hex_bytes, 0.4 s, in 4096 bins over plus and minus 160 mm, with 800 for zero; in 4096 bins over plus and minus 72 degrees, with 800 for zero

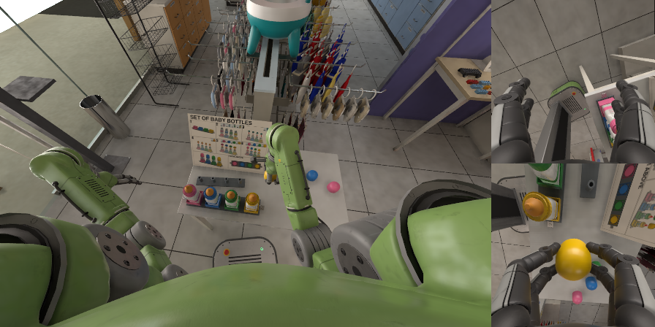R 109 630 308, 1 100 1, -2 -1 100, 37, tips 19 -26 146, 18 27 146, -18 27 146, -18 -26 146. L -495 629 216, 0 100 0, 49 0 87, 126, tips 18 74 147, 18 -74 147, -18 -74 147, -18 74 147. Base. Camera 845, 0 87 50, 100 0 0

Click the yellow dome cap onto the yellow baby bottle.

B2A4E3880800800800D3F800800800800800800800800800800800800800800800800800800000800800800800800800800800800800800800800800800
